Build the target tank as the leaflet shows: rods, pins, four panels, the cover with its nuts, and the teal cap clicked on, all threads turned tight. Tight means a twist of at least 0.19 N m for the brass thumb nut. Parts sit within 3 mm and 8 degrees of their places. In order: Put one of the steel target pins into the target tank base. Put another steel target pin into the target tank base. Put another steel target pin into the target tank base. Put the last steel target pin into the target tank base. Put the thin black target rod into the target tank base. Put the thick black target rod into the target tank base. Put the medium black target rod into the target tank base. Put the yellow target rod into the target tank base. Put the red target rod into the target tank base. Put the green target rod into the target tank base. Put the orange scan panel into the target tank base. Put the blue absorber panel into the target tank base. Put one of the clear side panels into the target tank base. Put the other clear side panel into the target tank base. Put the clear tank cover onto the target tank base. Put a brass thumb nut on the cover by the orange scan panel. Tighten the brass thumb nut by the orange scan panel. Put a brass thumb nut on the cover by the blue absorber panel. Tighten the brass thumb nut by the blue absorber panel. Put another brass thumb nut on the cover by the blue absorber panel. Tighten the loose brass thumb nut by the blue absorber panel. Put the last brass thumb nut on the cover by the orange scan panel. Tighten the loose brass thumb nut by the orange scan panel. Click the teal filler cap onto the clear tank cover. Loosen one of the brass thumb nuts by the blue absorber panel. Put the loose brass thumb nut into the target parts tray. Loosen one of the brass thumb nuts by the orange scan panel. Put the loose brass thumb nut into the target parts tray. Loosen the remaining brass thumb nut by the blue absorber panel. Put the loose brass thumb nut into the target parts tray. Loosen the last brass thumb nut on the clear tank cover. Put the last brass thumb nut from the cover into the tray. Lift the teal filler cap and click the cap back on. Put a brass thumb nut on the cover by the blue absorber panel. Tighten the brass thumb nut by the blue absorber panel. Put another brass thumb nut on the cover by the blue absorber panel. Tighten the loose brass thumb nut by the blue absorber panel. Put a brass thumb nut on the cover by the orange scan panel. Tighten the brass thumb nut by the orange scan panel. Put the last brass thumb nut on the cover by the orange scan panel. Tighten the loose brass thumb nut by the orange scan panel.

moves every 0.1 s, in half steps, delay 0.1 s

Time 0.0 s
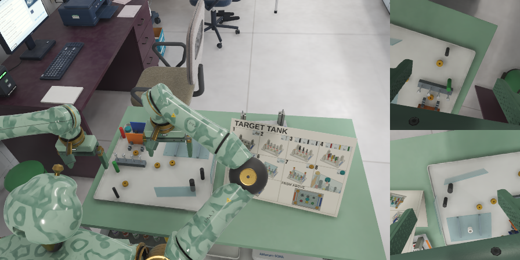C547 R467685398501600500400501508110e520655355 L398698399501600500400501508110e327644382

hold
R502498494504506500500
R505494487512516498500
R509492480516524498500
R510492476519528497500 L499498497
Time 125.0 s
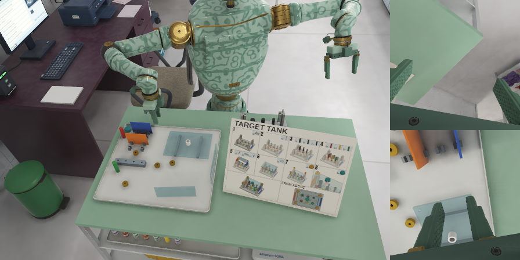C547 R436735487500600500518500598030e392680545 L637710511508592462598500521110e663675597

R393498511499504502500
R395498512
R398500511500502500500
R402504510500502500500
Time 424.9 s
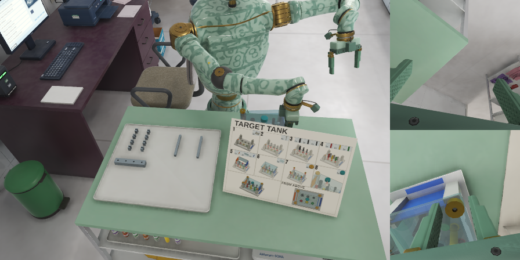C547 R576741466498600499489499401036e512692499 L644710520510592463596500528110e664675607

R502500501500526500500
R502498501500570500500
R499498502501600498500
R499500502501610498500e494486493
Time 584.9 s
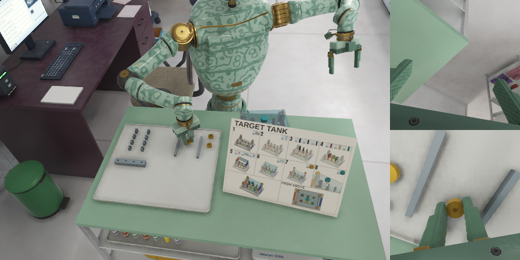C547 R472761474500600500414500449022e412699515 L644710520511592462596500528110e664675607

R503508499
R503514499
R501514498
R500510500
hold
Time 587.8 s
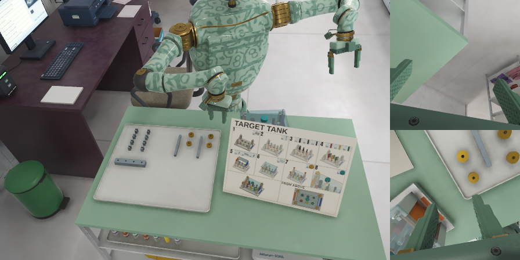C547 R507732477500600500411500546046e437685493 L644710520511592463596500528110e664675607

R574498510503538499500
R574498510501536498500
R575498508500536500500
R575498508500538500500
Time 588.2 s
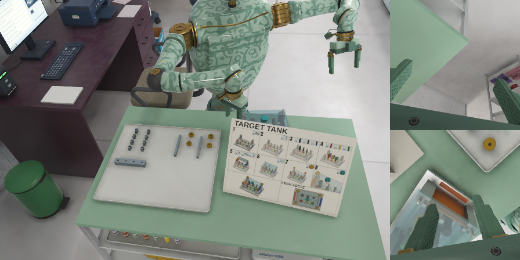C547 R523732479500600500427500568046e452682487 L644710520511592463596500528110e664675607

R573498507501538498500
R573498507501536498500
R575498508501536498500
R572500509500536500500
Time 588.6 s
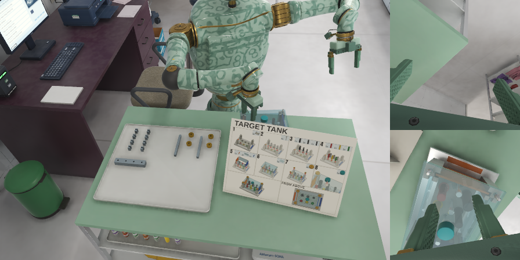C547 R540732480500600501449499586046e467678485 L644710520511592463596500528110e664675607

R566500509500532500500
R546504504498524499500
R527508503499518497500
R510506502
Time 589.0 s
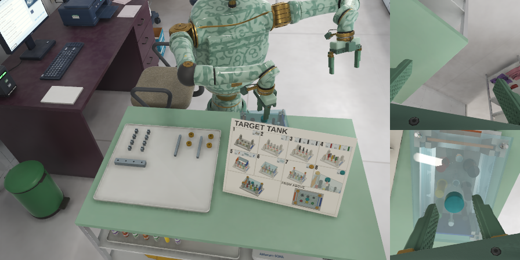C547 R553732481499600500471500596046e481676486 L644710520511592463596500528110e664675607

R502502501
hold
R499500502500500500500
hold
R500500500
R500508500499500502500
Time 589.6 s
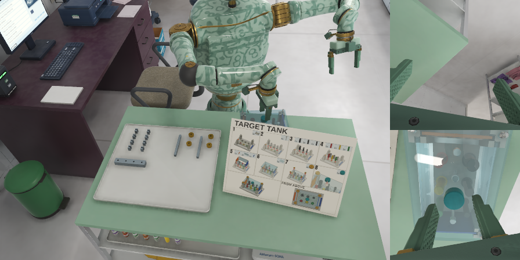C547 R555733482500600500475500597046e482676486 L644710520511592463596500528110e664675607

R498518499
R498520499499500502500
R498518499
R499518502
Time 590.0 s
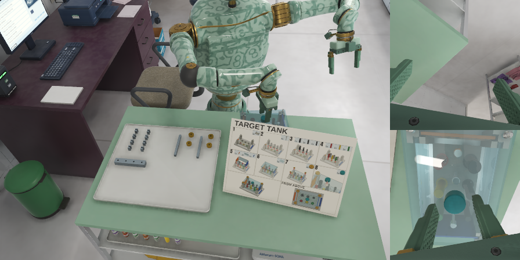C547 R554737481499600500475500597046e483678486 L644710520511592463596500528110e664675607

R499514502
R500506500
hold
hold
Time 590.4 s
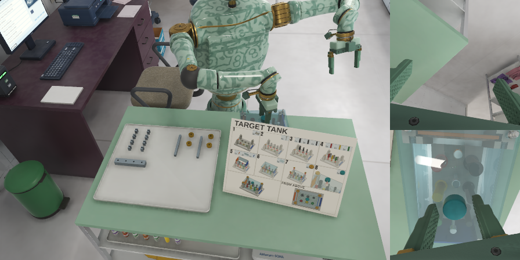C547 R554740481499600500474500597046e483680486 L644710520511592463596500528110e664675607

R499500502500500500460
R499500502500500500460
R500500500500500500470
hold
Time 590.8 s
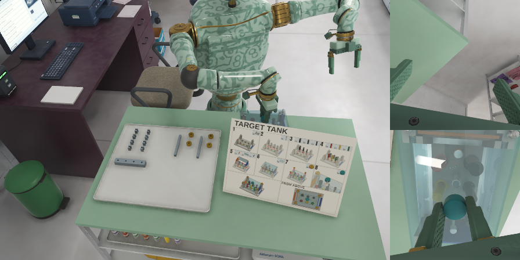C547 R555740481499600499474500597029e483680486 L644710520511592463596500528110e664675607

R500498500
R500494500
R499488502
R499482502
R500480500
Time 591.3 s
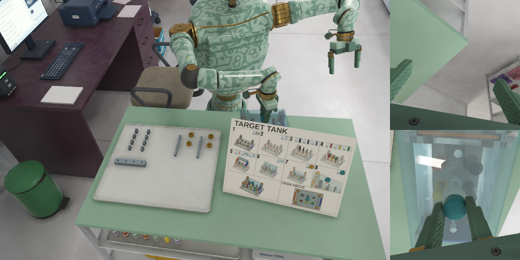C547 R555738481499600500474500597028e483679486 L644710520510592463596500528110e664675607

R500480500
R499482502e502496501
R499480502
R499480502
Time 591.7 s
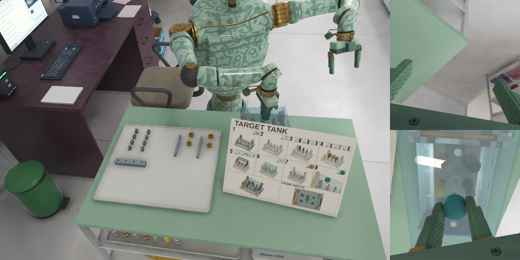C547 R555735481499600500474500597028e483677487 L644710520510592462596500528110e664675607

R499480502
R500482500
R500488500
hold
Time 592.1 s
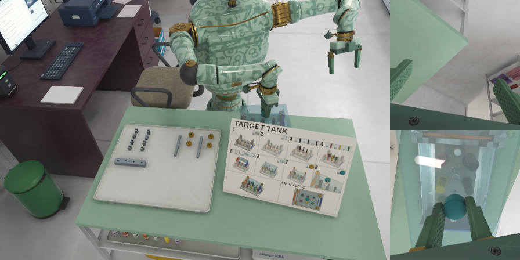C547 R555731481499600500475500597028e483675487 L644710520510592463596500528110e664675607

hold
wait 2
R495488502
R490482502
R480484502
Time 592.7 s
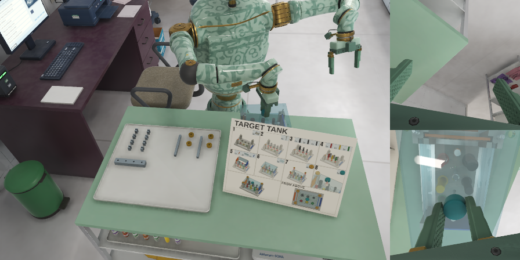C547 R554730481499600499475500597028e483675487 L644710520510592463596500528110e664675607

R466490503 L497500501500500500460
R451494503 L484502496502502501460
R440498503 L469504487504504500460
R429498504 L446506475506506501460
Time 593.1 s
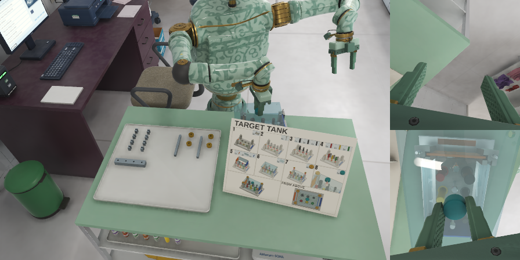C547 R546728482499600499475500597028e476673486 L642710519510592463596500527066e664674606

R422498504 L427510467510506502468
R420498505 L414512461510508502500
R420498505 L411514460510510502500
R420498505 L409514459512510503500
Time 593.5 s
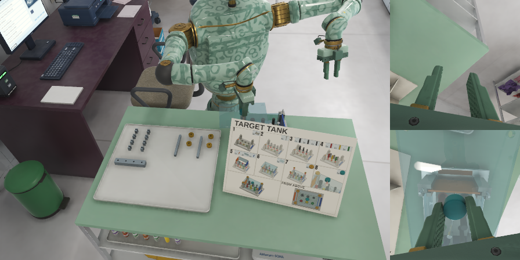C547 R530729483499600500475500597028e460673486 L625713511507595470598500522034e663667591

R420500505 L409514459512510503500
R420500505499500502500 L409514459510510502500
R421498506 L409514459510510502500e451472405
R433498504 L409512459512510503500e443472408
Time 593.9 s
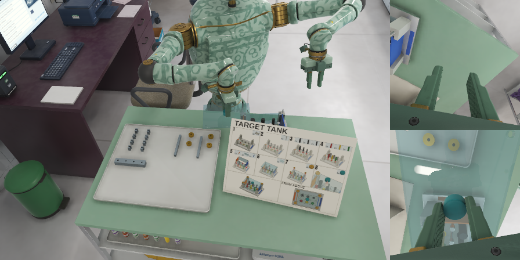C547 R513729484499600499475500597028e443674491 L606717502504597478599499514034e656660569

R446498505 L408512456512510503500e435484407
R462498503 L410514457510510502500
R475498502 L411514458510510502500
R487496501 L410514457510510502500
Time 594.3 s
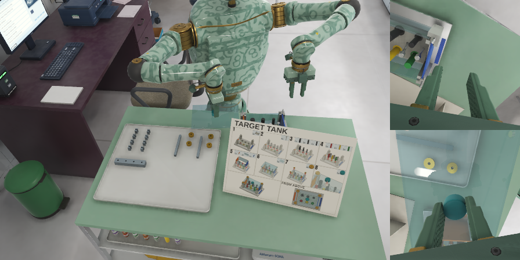C547 R502729484499600500475500597028e432674496 L586720493501599487600500507034e642656549

L410516457511510500500
L419524461511508500500
L432536467508508501500
L453550478506508501500
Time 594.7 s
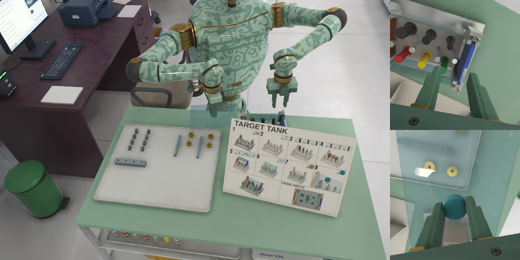C547 R501729484498600500475500597028e430674496 L567725484501600496600499501034e625657534

L471558486506508501500
L488550493
L496538498
L502518501
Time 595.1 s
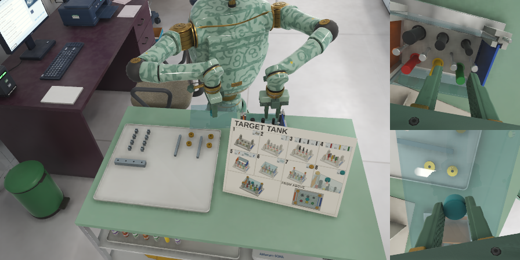C547 R501729484498600500474500597028e430674496 L561736482500600500600500496034e616665527

L502504501
hold
hold
L496510500
L492520499
